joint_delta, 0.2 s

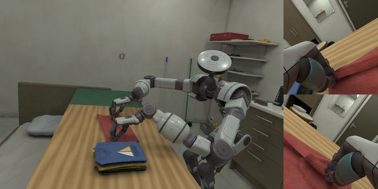R joints 120 51 -91 111 30 -63 75, 863 -183 45, 34 0 -94, 94 0 34, 0, tips 21 49 154, 30 64 155, 6 62 154. L joints 88 33 -44 98 21 -70 43, 939 161 35, 34 0 -94, -94 1 -34, 0, tips 20 -52 153, 30 -61 154, 6 -65 154. Torso joints 276. Base. Camera 1238 1171 551, -38 -90 -22, -92 37 11

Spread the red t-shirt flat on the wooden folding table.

R509497501493543492477500t503516492i499492495m500503498 L511496500492528475488500t503488494i498504497m500498498 B500500500
